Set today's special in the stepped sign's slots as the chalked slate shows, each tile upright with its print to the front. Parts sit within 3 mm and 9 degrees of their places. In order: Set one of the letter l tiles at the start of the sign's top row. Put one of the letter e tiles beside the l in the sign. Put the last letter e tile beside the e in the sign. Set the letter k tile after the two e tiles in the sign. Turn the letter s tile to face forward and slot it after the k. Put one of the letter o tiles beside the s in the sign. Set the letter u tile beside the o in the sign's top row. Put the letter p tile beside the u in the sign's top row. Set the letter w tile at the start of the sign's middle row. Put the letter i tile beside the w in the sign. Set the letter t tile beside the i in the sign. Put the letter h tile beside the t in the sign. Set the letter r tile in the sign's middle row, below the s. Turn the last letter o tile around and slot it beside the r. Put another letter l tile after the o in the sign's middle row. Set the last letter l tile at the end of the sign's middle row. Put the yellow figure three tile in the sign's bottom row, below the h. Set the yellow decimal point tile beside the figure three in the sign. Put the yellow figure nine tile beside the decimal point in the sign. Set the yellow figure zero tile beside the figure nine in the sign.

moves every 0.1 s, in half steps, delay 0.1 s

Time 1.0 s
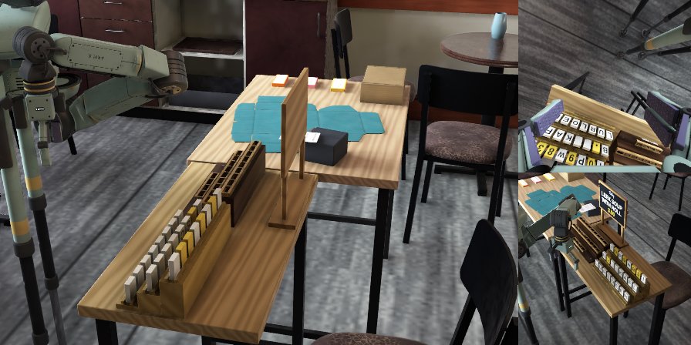C525 R386647594500600500483500598120e446619652

hold
B501497500
B502489500
B503479500
B504473500
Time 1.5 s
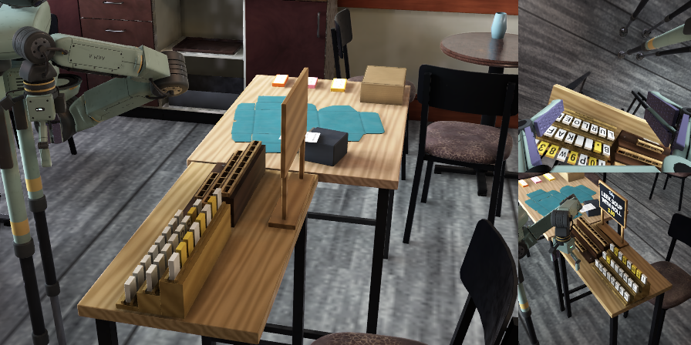C525 R387647591500600500483500598120e447619650

B505472500
B504475500
B503483500
hold
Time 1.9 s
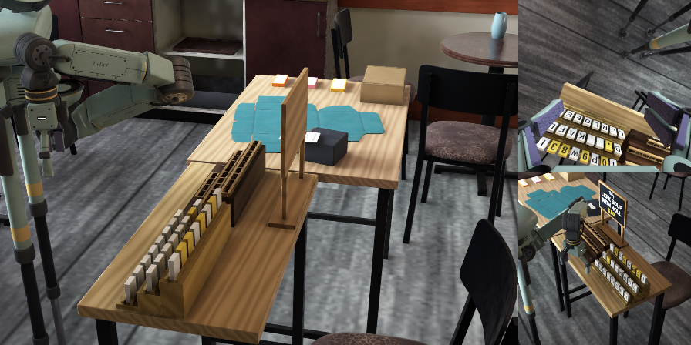C525 R391647579500600500483500598120e450619639

hold
hold
hold
hold
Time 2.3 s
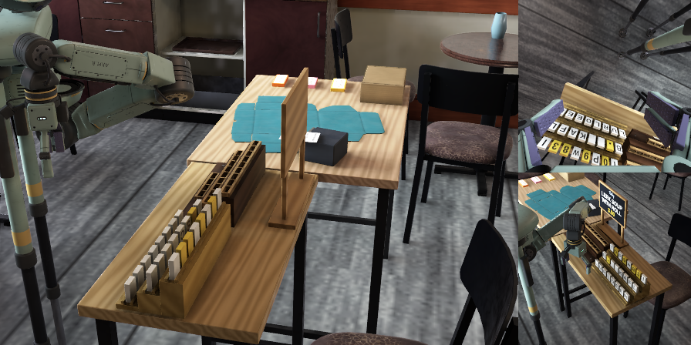C525 R391647579500600500483500598120e451619638

hold
R501500502500500500460
R508504504500494500460
R518508509500488500460
R530514514500480500460
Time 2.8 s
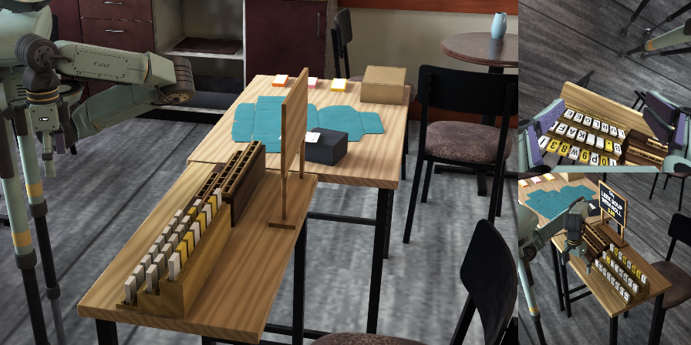C525 R392648580500600500480500598114e451619639

R541518521500470500460
R556524527500464500460
R566530533500460500460
R576534538500458500460
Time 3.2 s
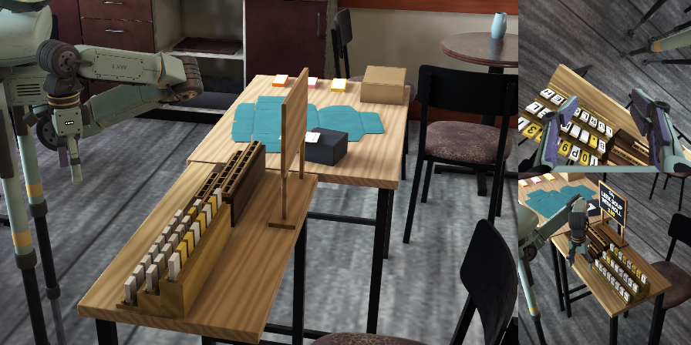C525 R403652585500600500457500590079e455621649

R583536541500458500460
R587538542500458500460e502504602
R585538544500460500462e493498602
R584536542502460499500
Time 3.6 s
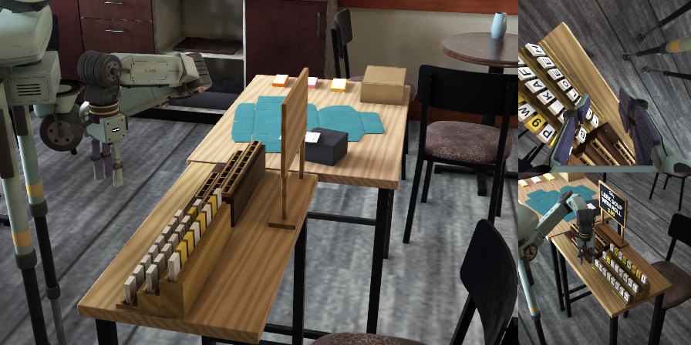C525 R421660594500600500431500572043e458625670

R587538542500458500500
R586540541500458500500
R584542542502458499500
R575542537502462499500
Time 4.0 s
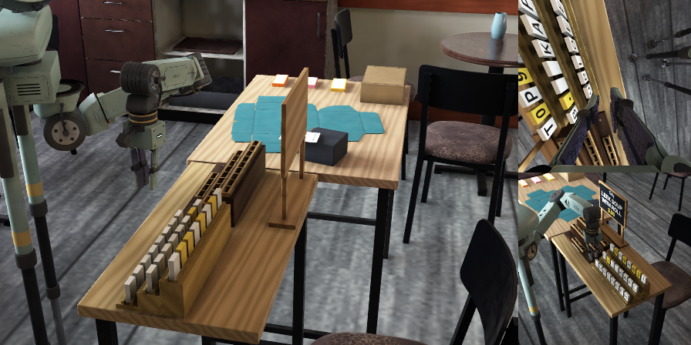C525 R440669604499600500412499547018e457630688

R565544532500466497500
R545542523499476498500
R530540514500486500500
R516534507500494500500
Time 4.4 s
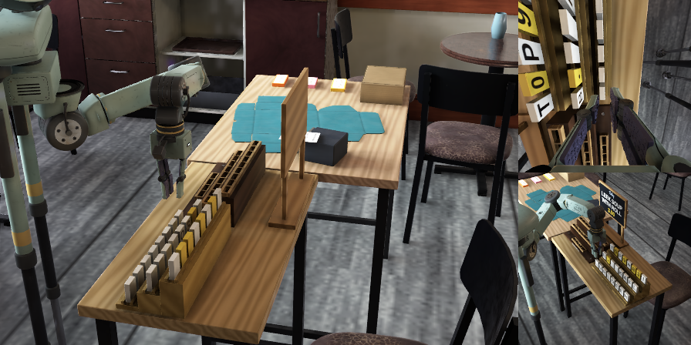C525 R452679610499600500403499526018e455635698

R504526502
R500518500
R499512498
hold
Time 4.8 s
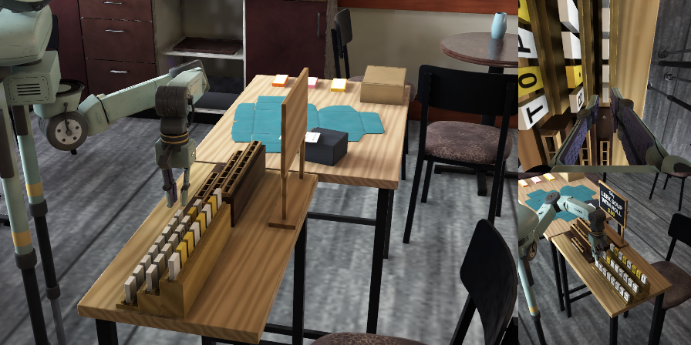C525 R454684610500600500403500525018e455638700

hold
hold
R500516503
R499532506502498499500
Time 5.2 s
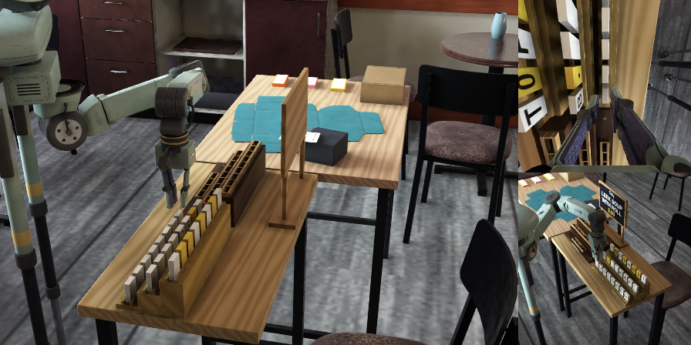C525 R453685610500600500403500525018e455638699

R498532504
R498528501500500500500
R500522500
R500522500
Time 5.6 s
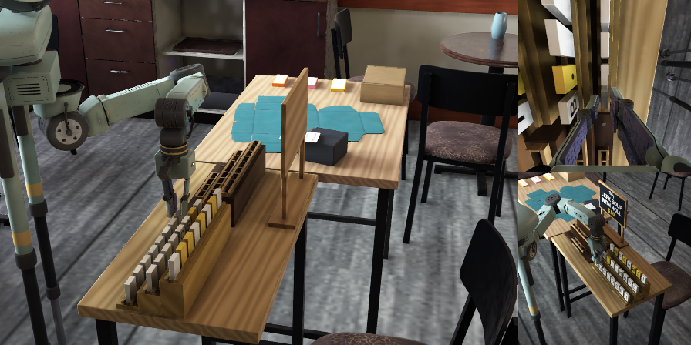C525 R453692611500600500403500524018e455641700

R500516500
R501510502
hold
hold
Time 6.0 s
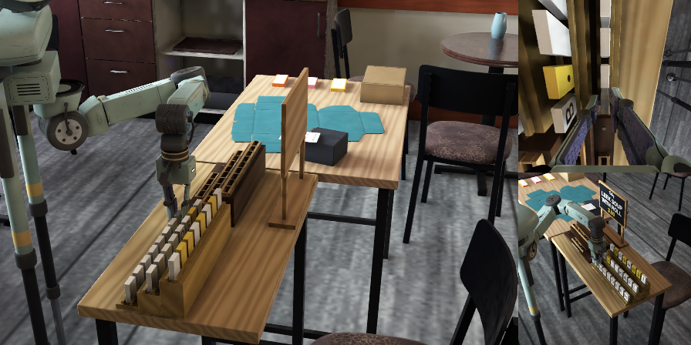C525 R453695611500600500403500524018e455643701

R499500498500500500491
hold
R500500500
hold
hold
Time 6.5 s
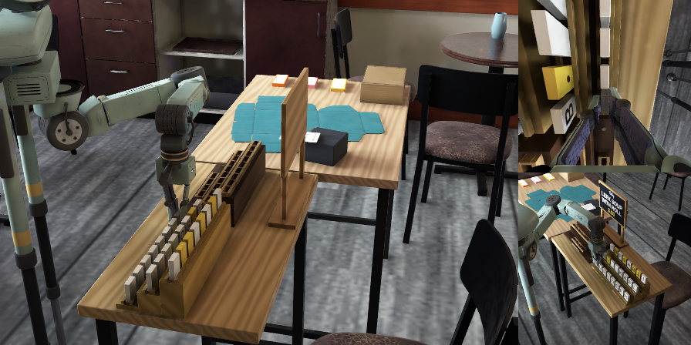C525 R453695611500600500403500524012e455643701

hold
R500488500
R500476503
R506466511
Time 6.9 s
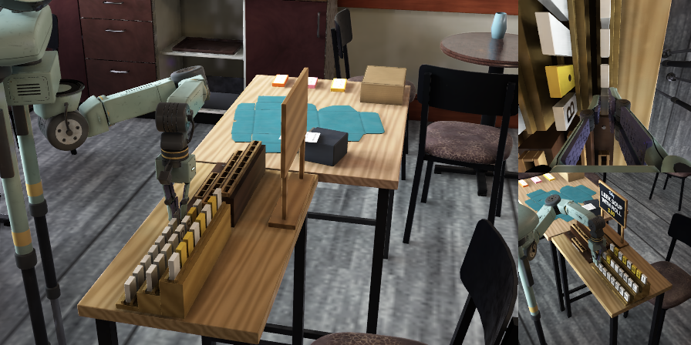C525 R453693611500600500403500524012e455642701

R513458523
R524456545e473474540
R536460566e459466560
R545466582e452480571
